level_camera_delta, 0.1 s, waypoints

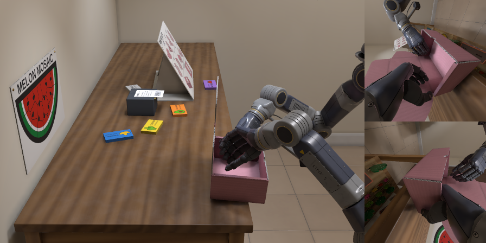R 140 651 1173, -75 65 10, -9 4 -99, 4, tips 12 38 123, 20 58 124, 4 57 125, -12 57 122, -27 57 109. L 124 572 964, -71 71 4, -10 -4 -99, 29, tips 15 -25 124, 21 -69 125, 5 -69 125, -13 -69 121, -27 -71 109. Base. Camera 1464, 0 42 91, 100 1 0

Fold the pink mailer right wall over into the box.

R500500500500500500496t507528486i500489496m501492497r500497499l500500500 L495521486500500502497t500497500i500502500m499501500r500500500l500501500 B501500500
